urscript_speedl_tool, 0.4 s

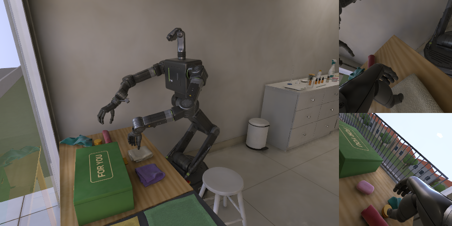R -444 544 1291, -18 96 -19, -66 -26 -71, 48, tips 14 15 125, 21 78 125, 4 78 125, -13 79 122, -28 81 109. L -221 666 1174, -4 100 -1, 41 0 -91, 39, tips 15 -20 125, 21 -74 126, 4 -74 126, -13 -75 121, -28 -77 109. Base. Camera 1419, -1 35 94, 100 1 0

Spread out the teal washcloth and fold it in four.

speedl(in_tool([0.000, 0.000, 0.000, 0.00, 0.00, 0.00]), a=5) # right
rq_move(128) # right
set_thumb([0.000, 0.000, 0.000]) # right
set_index([0.000, 0.000, 0.000]) # right
set_middle([0.000, 0.000, 0.000]) # right
set_ring([0.000, 0.000, 0.000]) # right
set_little([0.000, 0.000, 0.000]) # right
speedl(in_tool([-0.004, -0.004, -0.072, 0.00, 0.00, -0.02]), a=5) # left
rq_move(147) # left
set_thumb([0.000, 0.000, 0.000]) # left
set_index([0.000, -0.003, 0.000]) # left
set_middle([0.000, 0.000, 0.000]) # left
set_ring([0.000, 0.000, 0.000]) # left
set_little([0.000, 0.000, 0.000]) # left
set_base([0.000, 0.000, 0.000])
